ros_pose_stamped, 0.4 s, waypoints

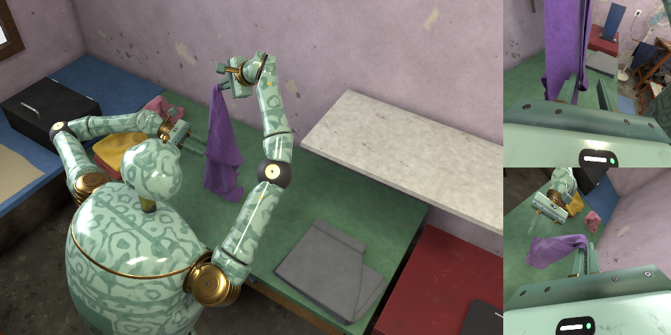R 550 110 473, 3 76 -65, 44 57 70, 3. L 470 138 250, 29 -92 -26, -96 -29 0, 39. Base. Camera -279 -676 1296, 54 44 -72, 63 -78 0
right_pose: {position: {x: 0.5495, y: 0.1096, z: 0.4726}, orientation: {x: -0.210, y: -0.882, z: -0.414, w: 0.079}}
right_gripper: {position: 0.0025}
left_pose: {position: {x: 0.4701, y: 0.1376, z: 0.2504}, orientation: {x: 0.639, y: -0.473, z: 0.489, w: 0.360}}
left_gripper: {position: 0.0387}
base: {forward: 0.0000, left: 0.0000, turn_left: 0.000}

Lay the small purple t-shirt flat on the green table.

right_pose: {position: {x: 0.5496, y: 0.1096, z: 0.4725}, orientation: {x: -0.210, y: -0.882, z: -0.414, w: 0.079}}
right_gripper: {position: 0.0000}
left_pose: {position: {x: 0.4595, y: 0.1335, z: 0.2491}, orientation: {x: 0.647, y: -0.461, z: 0.495, w: 0.352}}
